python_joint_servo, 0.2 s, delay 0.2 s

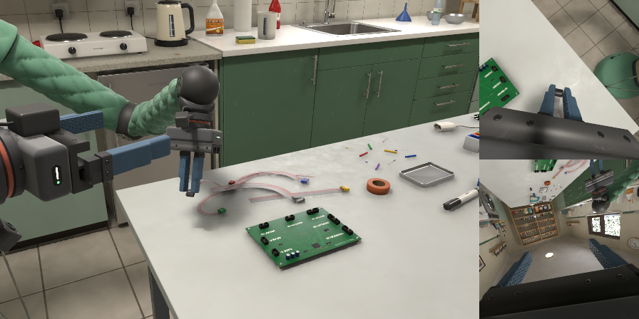R joints 20 40 3 124 -88 56 -25, 708 -281 359, 56 83 -8, -83 56 -1, 110. L joints 41 30 -41 112 -110 99 -49, 697 54 103, -3 -43 -90, -95 30 -11, 16. Torso joints 665. Camera 882 -697 536, -10 90 -43, 99 11 1
right.servo_j([0.346, 0.701, 0.057, 2.165, -1.540, 0.974, -0.437])
right.gripper.move(0.110)
left.servo_j([0.723, 0.518, -0.707, 1.956, -1.914, 1.719, -0.863])
left.gripper.move(0.016)
torso.move(0.665)

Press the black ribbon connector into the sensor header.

right.servo_j([0.347, 0.701, 0.057, 2.166, -1.540, 0.974, -0.436])
left.servo_j([0.925, 0.523, -0.919, 1.861, -2.002, 1.764, -0.619])
left.gripper.move(0.000)
